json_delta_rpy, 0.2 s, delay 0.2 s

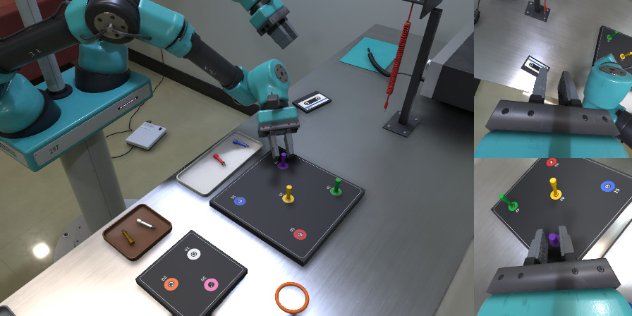R 766 78 902, 59 -58 -57, -72 -69 -4, 23. L 628 317 1057, 75 5 -66, 7 -100 1, 23. Camera 1122 -577 1543, -45 60 -66, 81 59 -2

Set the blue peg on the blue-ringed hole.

{"right": {"position": {"x": -7.0, "y": 2.5, "z": 3.3}, "rotation": {"roll": 13.7, "pitch": -6.4, "yaw": -7.0}}}
